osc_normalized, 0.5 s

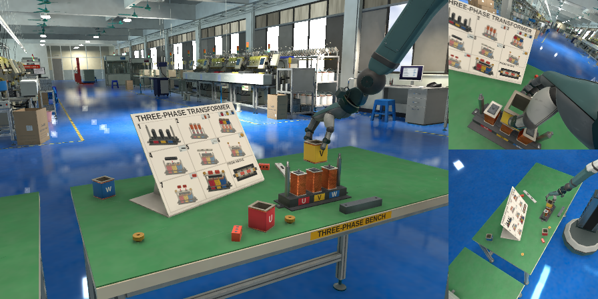R 248 -554 181, 36 -6 -93, -18 -98 0, 49, tips 15 12 125, 21 76 125, 4 77 125. Base. Camera 1109 146 416, -58 -78 -23, -80 60 -1

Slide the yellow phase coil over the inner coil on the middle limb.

[0.009, -0.010, -0.041, 0.002, -0.003, 0.004, 0.27, 0.000, 0.000, 0.000, 0.000, 0.000, 0.000, 0.000, 0.000, 0.000, 0.000, 0.000, 0.000]
